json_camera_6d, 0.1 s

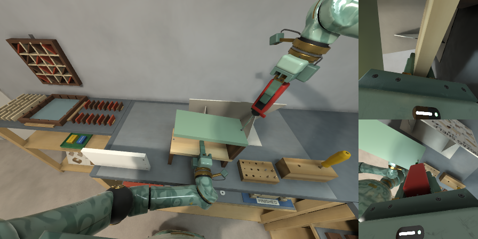R 278 -71 397, -15 68 72, 81 -34 48, 42. L 102 120 607, 5 -72 69, -15 68 72, 18. Base. Head 5 46. Camera 626, 0 -70 -72
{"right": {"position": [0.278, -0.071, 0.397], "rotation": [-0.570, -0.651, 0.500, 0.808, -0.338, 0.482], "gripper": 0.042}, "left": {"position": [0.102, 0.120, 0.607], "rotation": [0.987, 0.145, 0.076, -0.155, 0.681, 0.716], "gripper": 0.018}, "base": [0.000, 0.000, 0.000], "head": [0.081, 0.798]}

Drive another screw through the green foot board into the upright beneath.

{"right": {"position": [0.277, -0.064, 0.405], "rotation": [-0.560, -0.654, 0.509, 0.815, -0.325, 0.480], "gripper": 0.032}, "left": {"position": [0.103, 0.120, 0.607], "rotation": [0.985, 0.151, 0.082, -0.163, 0.679, 0.715], "gripper": 0.000}, "base": [0.000, 0.000, 0.000], "head": [0.081, 0.798]}
